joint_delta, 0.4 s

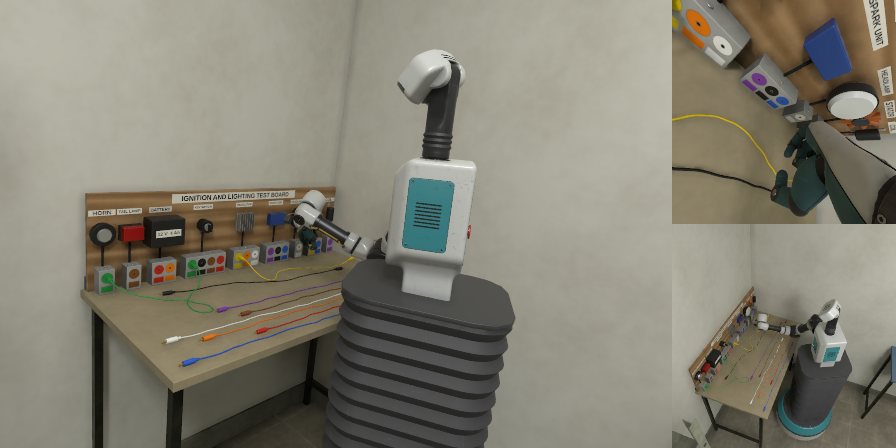R joints 19 29 97 -4 -101 29, 434 -484 85, -33 -17 -93, 71 -69 -13, 10, tips 17 29 106, 18 65 108, 7 43 74, -10 40 66, -22 39 60. Torso joints 339. Base. Camera -46 1008 555, 25 -94 -22, -95 -28 12

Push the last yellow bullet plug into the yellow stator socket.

R502495501494497498501t500500500i499500500m500500499l500500500 B470437451
